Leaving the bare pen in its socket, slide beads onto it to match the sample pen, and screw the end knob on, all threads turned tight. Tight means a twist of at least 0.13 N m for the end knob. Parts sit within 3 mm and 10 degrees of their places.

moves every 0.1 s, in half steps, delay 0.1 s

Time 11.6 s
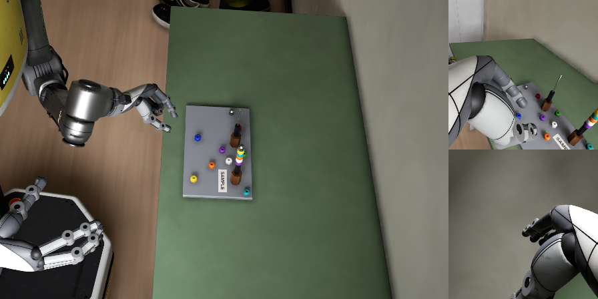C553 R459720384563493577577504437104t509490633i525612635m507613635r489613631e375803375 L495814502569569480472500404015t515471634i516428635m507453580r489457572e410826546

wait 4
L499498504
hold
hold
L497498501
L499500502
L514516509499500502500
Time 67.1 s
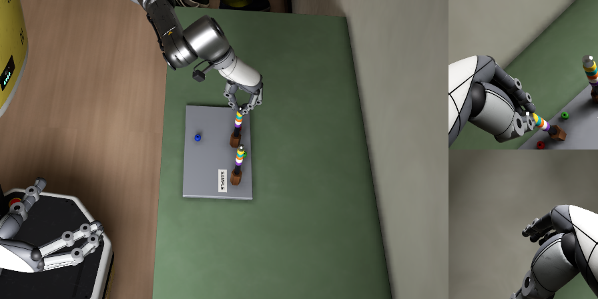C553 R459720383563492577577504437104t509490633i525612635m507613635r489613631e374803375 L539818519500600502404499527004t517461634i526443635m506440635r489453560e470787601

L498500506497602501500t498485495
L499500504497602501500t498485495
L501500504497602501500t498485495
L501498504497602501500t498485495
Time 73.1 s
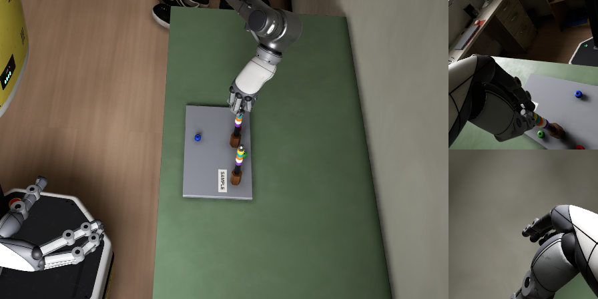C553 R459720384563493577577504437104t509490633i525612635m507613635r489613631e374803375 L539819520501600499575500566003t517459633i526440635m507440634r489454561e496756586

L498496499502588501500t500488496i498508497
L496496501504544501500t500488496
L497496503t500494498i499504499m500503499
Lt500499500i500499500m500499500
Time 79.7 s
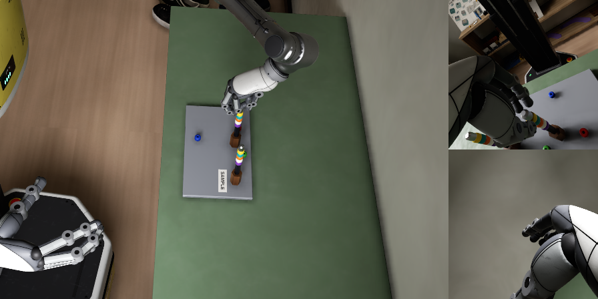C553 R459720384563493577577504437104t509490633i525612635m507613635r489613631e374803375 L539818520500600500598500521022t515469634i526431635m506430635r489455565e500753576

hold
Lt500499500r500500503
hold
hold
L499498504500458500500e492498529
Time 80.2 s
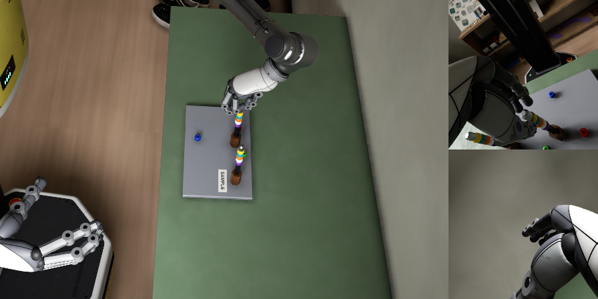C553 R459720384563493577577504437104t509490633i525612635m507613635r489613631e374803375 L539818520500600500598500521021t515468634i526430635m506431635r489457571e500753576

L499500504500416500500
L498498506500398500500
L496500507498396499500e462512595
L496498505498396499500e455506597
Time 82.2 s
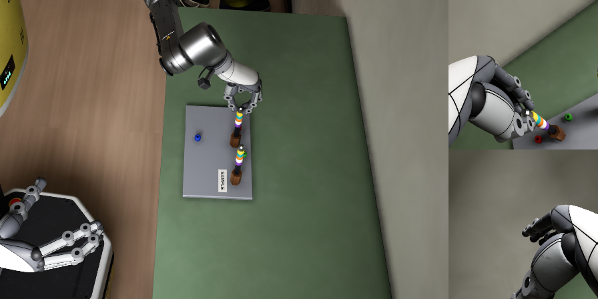C553 R459720384563493577577504437104t509490633i525612635m507613635r489613631e374803375 L538819520500600500400500496007t517461634i526438636m506437634r489456570e474784599

L499498504500580500500t500496499i499503499r500500497
L498498506500600500500t500495499i499504499m500501500r500500497
L498498506498604499500t500493498i499505498m500502499r500500497
L499498504497604501500t500491497i499506498m500503499r500499497
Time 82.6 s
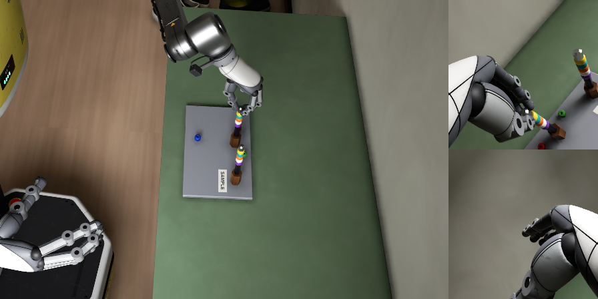C553 R459720384563492577577504437104t509490633i525612635m507613635r489613631e374803375 L538819520500600501409499541006t517460634i526438635m506438634r489456567e473776608

L499498502497602501500t500490497r500499497
L501498504497602501500t500488496i499507498m500504499r500499497
L503496505497602501500t500488496r500499497
L503496503497602501500t500488496i498508497m500504498
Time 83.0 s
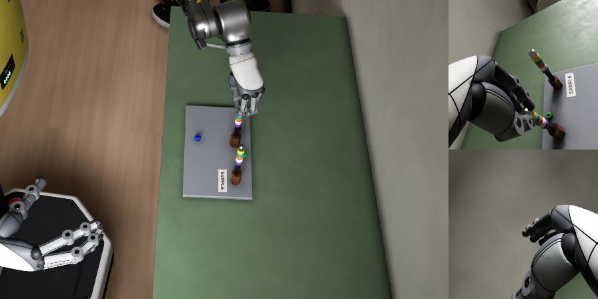C553 R459720384563492577577504437104t509490633i525612635m507613635r489613631e374803375 L538819520501600502469499595004t517459633i526438635m507439634r489455562e481754613

L500496500497604503500t500488496m500505498r500499499
L498496499499604504500t500488496r500499499
L498496499499604502500t500488496
L499496497499604502500t500488496
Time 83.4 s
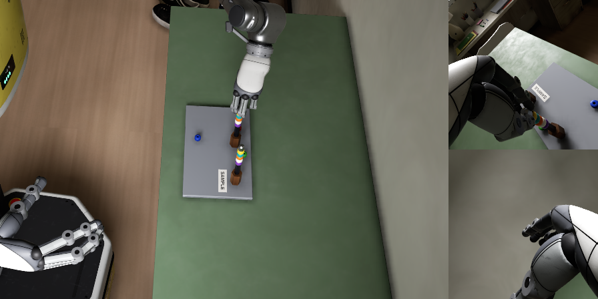C553 R459720384563493577577504437104t509490633i525612635m507613635r489613631e374803375 L539819521501600500541500591004t517459633i526439635m507439634r489454560e491753599

L499496497501604503500t500488496
L498496499502604501500t500488496
L496496499502598501500t500488496e536486400
L497496501504564501500t500488496
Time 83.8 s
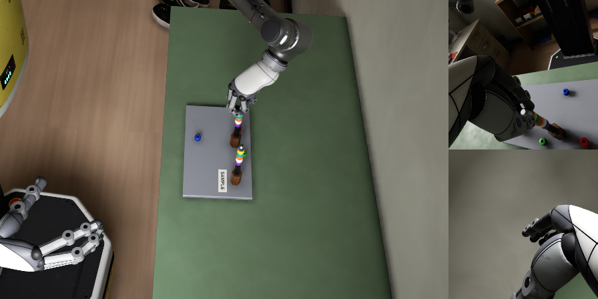C553 R459720383563493577577504437104t509490633i525612635m507613635r489613631e374803375 L539819520500600498592500540004t517459633i525439635m507439634r489454560e499752579

L497496501t500491497i499506498m500503498
Lt500497499i500502499m500501499
Lt500501500i500499500m500499500
hold
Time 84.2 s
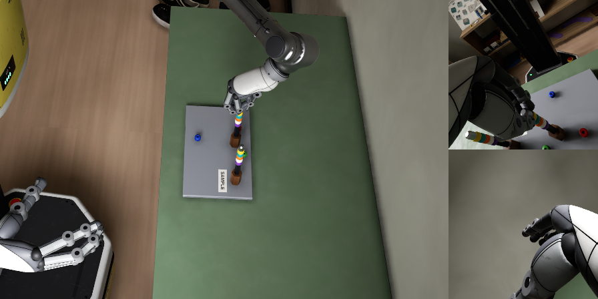C553 R459720383563493577577504437104t509490633i525612635m507613635r489613631e374803375 L539819520500600500598500522005t517460634i526439635m507439634r489454560e500751576

Li500499500m500499500
Lt500501500i500499500m500499500
Lt500503500i500497500m500497500
Lt499507500i500494500m500493500r500501503
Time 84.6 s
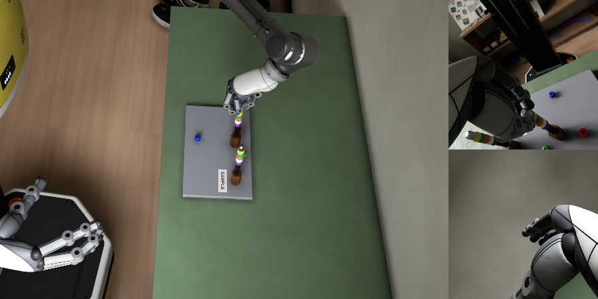C553 R459720383563493577577504437104t509490633i525612635m507613635r489613631e374803375 L539818520500600500598500522009t517462634i526436635m507437634r489454560e500751576

Lm500493501r500501506
Lm500496501r500501506
Lr500501506
Lr500501505
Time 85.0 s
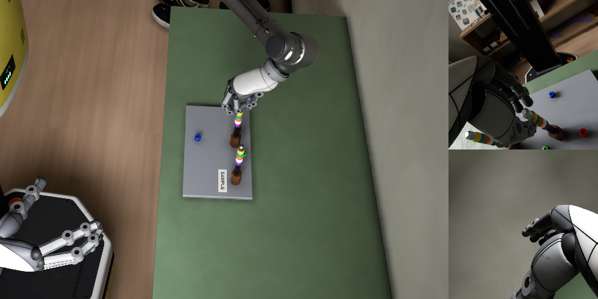C553 R459720384563493577577504437104t509490633i525612635m507613635r489613631e374803375 L539818520500600500598500522021t516468634i526431635m507431635r489455565e500751576

Lr500501504
hold
hold
L497498503498460499500
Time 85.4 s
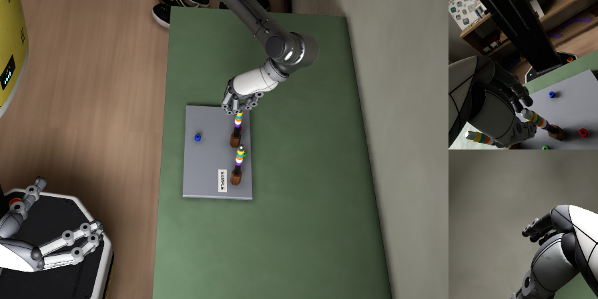C553 R459720384563493577577504437104t509490633i525612635m507613635r489613631e374803375 L539818520500600500598500522021t515468634i526431635m507430635r489456571e500751576

L496500505499420497500
L497500508498400499500e467508592
L497498508498396499500
L497496503498396499500
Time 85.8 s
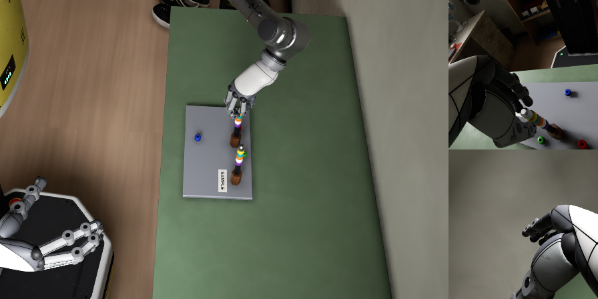C553 R459720384563493577577504437104t509490633i525612635m507613635r489613631e374803375 L539819520501600501572499569022t515468634i526431635m507430635r489456571e496752588

L495498503498396499500
L497498503496396499500e450496585
L496500505496398499500
L495500503496400499500
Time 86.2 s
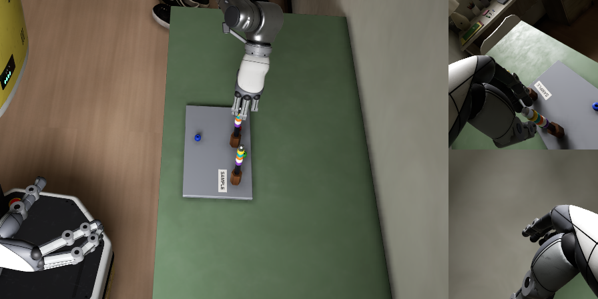C553 R459720384563492577577504437104t509490633i525612635m507613635r489613631e374803375 L539819521500600502506498600022t515468634i526431635m507430635r489456571e487752606

L494498500496402499500
L492498497496400499500
L494498498497398497500i500501500m500501500
L497498497497398495500t500497500i500504500m500504500
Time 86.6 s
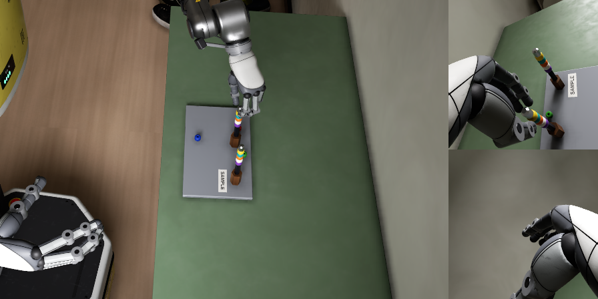C553 R459720384563493577577504437104t509490633i525612635m507613635r489613631e374803375 L538819521498600501439498579021t515468634i526431635m507430635r489456571e478757615

L498498499499396496500i500505500m500505500
L498500499501396498500t500497501i500505500m500505500
L498500499501400498500t500497501i500505500m500505500
L498500499501434498500t501496500i500504500m500504500
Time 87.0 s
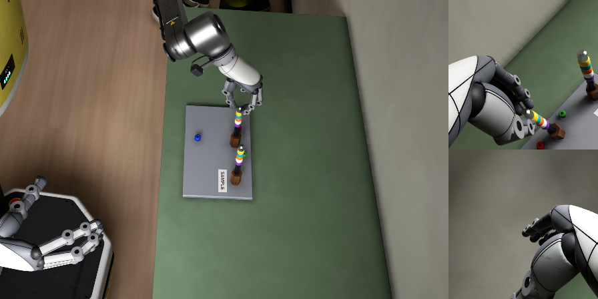C553 R459720384563493577577504437104t509490633i525612635m507613635r489613631e374803375 L538819520499600499400499510012t516465635i526437635m507437635r489456571e475778604

L498498499503472499500t501495500
L499498502503494499500t500495498i499502499
L499498504503504499500t501490497i499504498m500504498r500500498
L499498502500538500500t501486495i498507497m499507496r500500497
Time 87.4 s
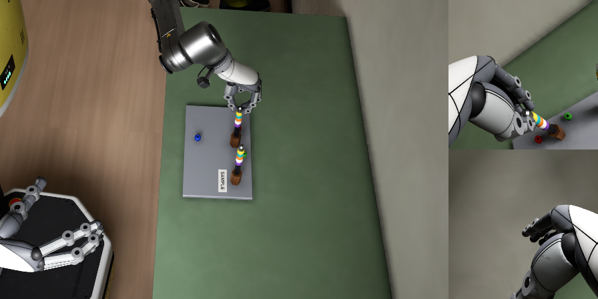C553 R459720384563493577577504437104t509490633i525612635m507613635r489613631e374803375 L538819520500600500400500499006t517461634i526439635m507439635r489456571e475780601

L499498502500576500500t501486495m499507496r500500497
L499498504500596500500t501487496i498507498r500500497
L498496506498602499500t500488496r500500497e504418558
L499496504497604501500t500488496m500506498r500500497
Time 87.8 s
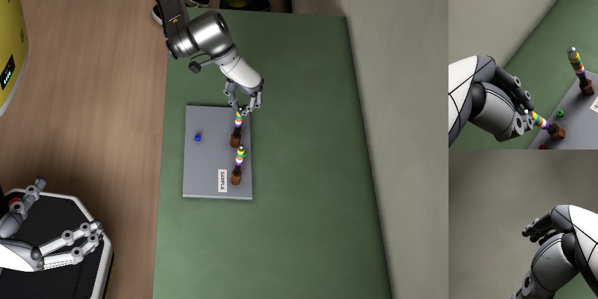C553 R459720384563493577577504437104t509490633i525612635m507613635r489613631e374803375 L538819520500600501418499557004t517460633i525439635m506440634r489456566e475768612

L501496504497602501500t500488496i499508497r500499497
L501496504497600501500t500488496r500499497
L503498505497598501500t500488496m500505498r500499497
L501498504497598501500t500488496
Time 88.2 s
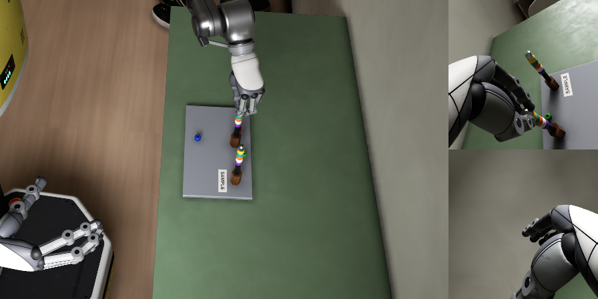C553 R459720384563492577577504437104t509490633i525612635m507613635r489613631e374803375 L539819520501600502468499595003t517460634i526440635m506441634r489455563e480753614

L499496502497602501500t499488496r500499498
L498496499499604504500t499488496
L499496497499604504500t499488496r500499499
L498496499501604503500t499488496
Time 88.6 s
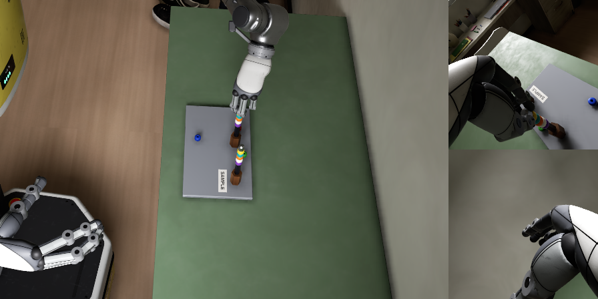C553 R459720384563493577577504437104t509490633i525612635m507613635r489613631e374803375 L539819520501600500539500592003t517460634i526440635m506441634r489454560e489750603

L498496499502604501500t499488496
L498496499502602501500t499488496
L498496499502600501500t499488496e534490400
L498496499502570501500t499488496
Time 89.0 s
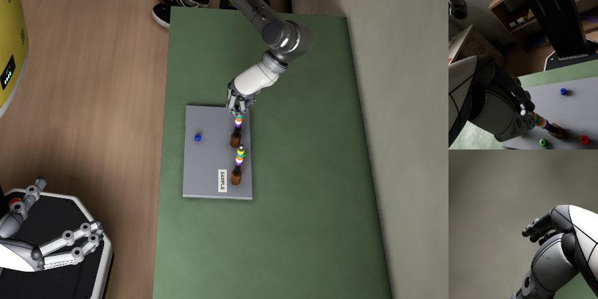C553 R459720383563493577577504437104t509490633i525612635m507613635r489613631e374803375 L539819520501600498590500543003t517460634i526440635m506441634r489454560e498751585

L497496501504532501500t499489496i499506498m500504498
Lt499496499i499502499m500502499
Lt500501500i500499500m500500499
Lm500499500
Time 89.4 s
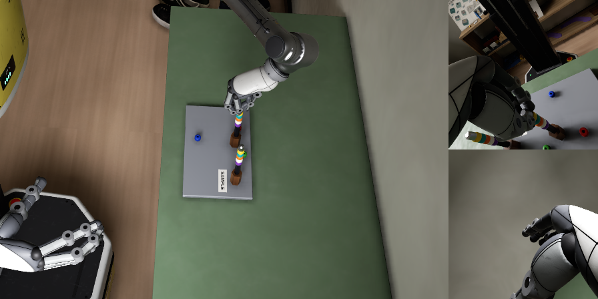C553 R459720384563493577577504437104t509490633i525612635m507613635r489613631e374803375 L539819520500600500598500521005t517461634i526439635m506440634r489454560e501750576

hold
Lt500501500i500499500m500499500
Lt500502500i500498500m500498500
Lt499506500i500493500m500492500r500501502
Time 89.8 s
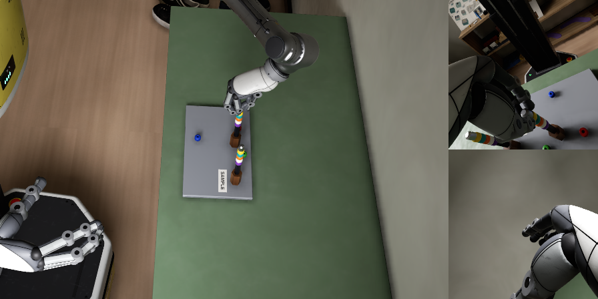C553 R459720383563493577577504437104t509490633i525612635m507613635r489613631e374803375 L539818520500600500598500521008t516462634i526438635m506439634r489454560e501749576

Lt499506500i500493500m500492501r500501506
Lt499504500r500503507
Lr500502507
Lm501499500r500501505
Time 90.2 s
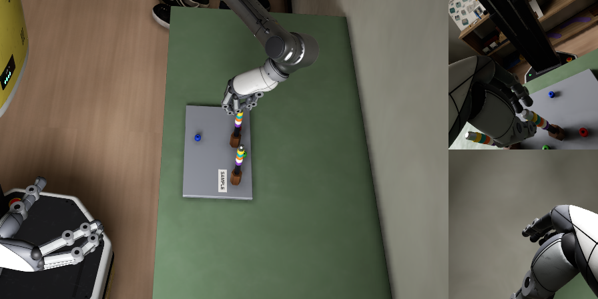C553 R459720384563493577577504437104t509490633i525612635m507613635r489613631e374803375 L539818520500600500598500521021t515468634i526430635m506431635r489457568e501749576

hold
hold
L499498504500458500500r500500501
L499500504500416500500e479506569
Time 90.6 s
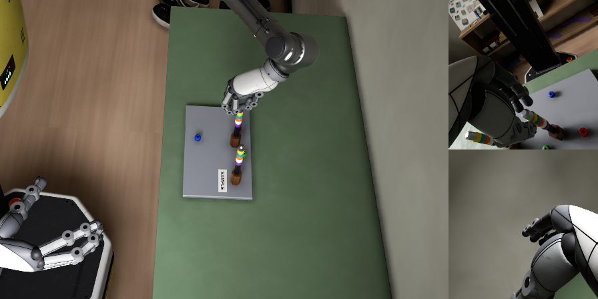C553 R459720383563493577577504437104t509490633i525612635m507613635r489613631e374803375 L539818520500600500597500523022t515468634i526430635m507430635r489457571e501749576

L497500508498396499500
L497498508498396499500
L496496505496396499500e453498600
L497496503496396499500
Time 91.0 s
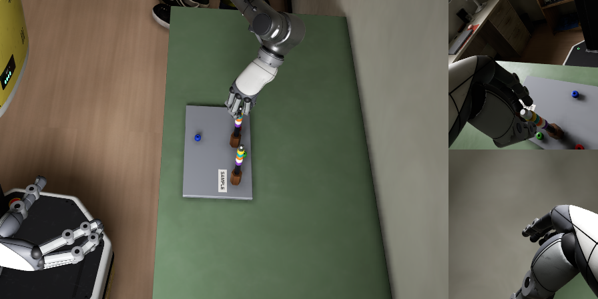C553 R459720384563493577577504437104t509490633i525612635m507613635r489613631e374803375 L539819520500600501549499587022t515469634i526430635m507430635r489457571e492750598

L497498503498394499500
L497500503498394499500
L496498501497400497500e452514560
L494496500495404496500e450554542
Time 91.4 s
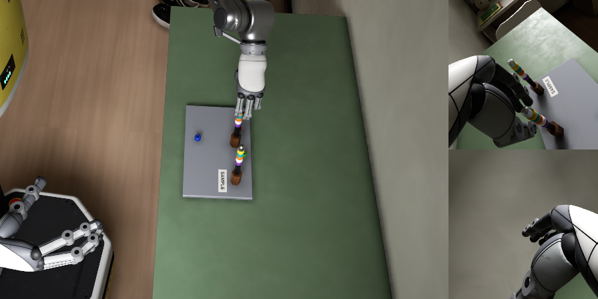C553 R459720384563492577577504437104t509490633i525612635m507613635r489613631e374803375 L539819521499600502486498599022t515469634i526430635m507430635r489457571e485748609

L494498498497402497500
L496498499497398497500m500501500
L497498497497396497500t501496500i500504500m500504500
L498498499499394496500m500505500
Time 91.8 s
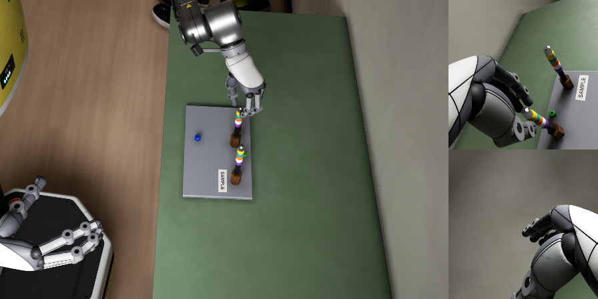C553 R459720384563493577577504437104t509490633i525612635m507613635r489613631e374803375 L538819520499600500419499559020t516468634i526431635m507432635r489457571e475766613

L500498500501394496500i500505500m500505500
L499498497501398498500t500497500i500505500m500505500
L498498499503428499500t500497500i500505500m500505500
Lt500497500
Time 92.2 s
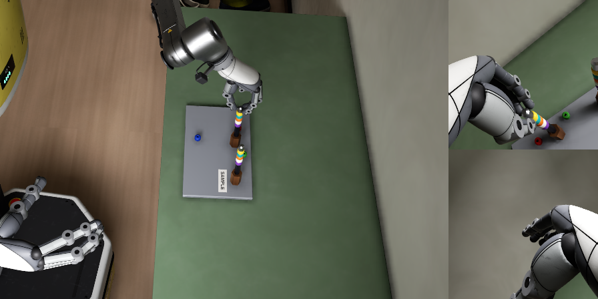C553 R459720384563493577577504437104t509490633i525612635m507613635r489613631e374803375 L538819520499600498400499499010t516464634i526437635m507437635r489457571e475779603

L499498502503494499500t501497500
L499498504501502498500t500497499i499502499m499502499
L497498501501534498500t501491497i499505498m499504498r500500497
L497500501500574500500t501486495i498507497m499507496
